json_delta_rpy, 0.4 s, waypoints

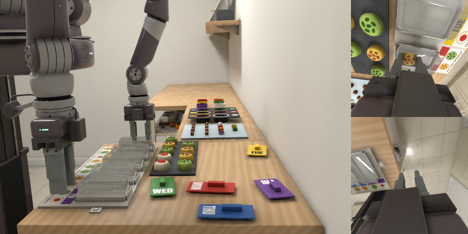R 225 -369 109, 0 0 -100, 0 -100 0, 28. L 260 192 40, 0 0 -100, -100 0 0, 36. Base. Camera 487 -948 330, -9 98 -18, 100 9 -4

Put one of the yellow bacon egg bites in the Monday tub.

{"right": {"position": {"x": 0.2, "y": 0.0, "z": 0.0}}, "left": {"position": {"x": 0.3, "y": -0.4, "z": 1.7}, "grip": 0.42}, "base": {"forward": 0.1, "left": 0.0, "turn_left": 0.0}}
